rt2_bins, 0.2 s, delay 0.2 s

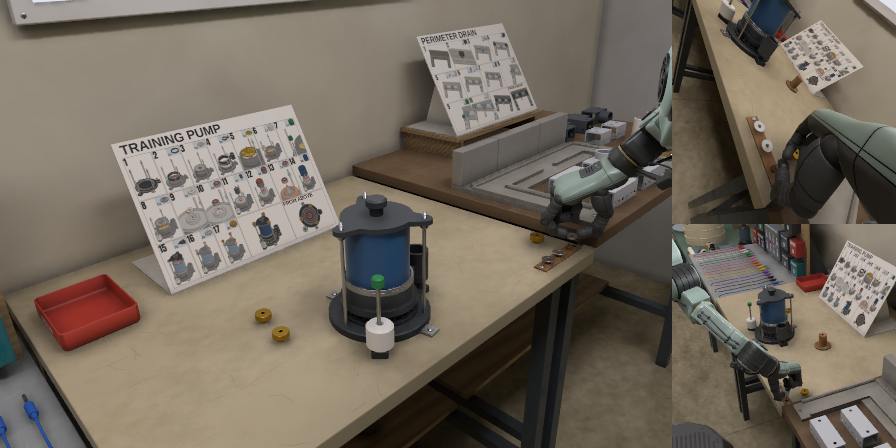R 485 -391 30, 13 -7 -99, 72 69 4, 6, tips 22 37 129, 24 71 131, 8 53 79, -13 50 71. Base. Camera -97 508 516, 78 -48 -40, -54 -84 -6

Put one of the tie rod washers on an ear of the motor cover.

0 129 130 132 128 128 128 250 128 128 128 128 128 128 128 128 128 128 129 129 128 128 128
